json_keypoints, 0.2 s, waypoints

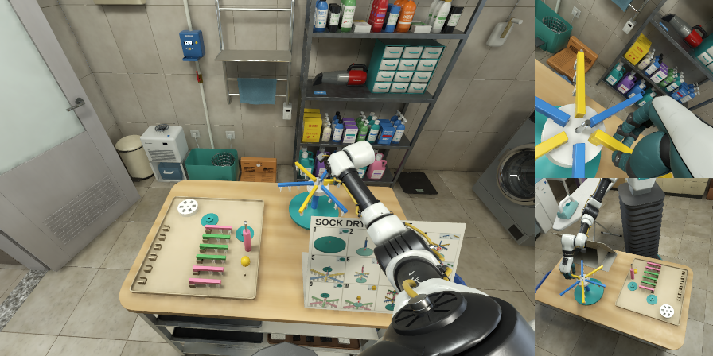R 504 -596 187, 0 0 -100, 84 -55 1, 6, tips 14 35 124, 23 56 126, 6 56 125, -10 43 56, -22 42 51. Base. Head -30 42. Camera 65 -48 790, 64 -37 -67, -50 -87 0
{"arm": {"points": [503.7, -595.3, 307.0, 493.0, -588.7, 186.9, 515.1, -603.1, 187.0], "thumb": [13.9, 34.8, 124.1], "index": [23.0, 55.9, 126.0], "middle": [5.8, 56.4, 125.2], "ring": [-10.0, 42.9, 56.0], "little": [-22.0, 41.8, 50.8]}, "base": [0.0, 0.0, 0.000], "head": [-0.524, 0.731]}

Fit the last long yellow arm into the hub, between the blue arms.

{"arm": {"points": [503.4, -594.6, 303.9, 495.4, -589.8, 183.8, 512.1, -600.7, 184.0], "thumb": [16.5, 59.1, 114.7], "index": [20.7, 42.4, 120.7], "middle": [5.3, 44.9, 119.2], "ring": [-10.2, 43.2, 56.0], "little": [-21.7, 41.8, 50.7]}, "base": [-0.2, -0.1, -0.001]}
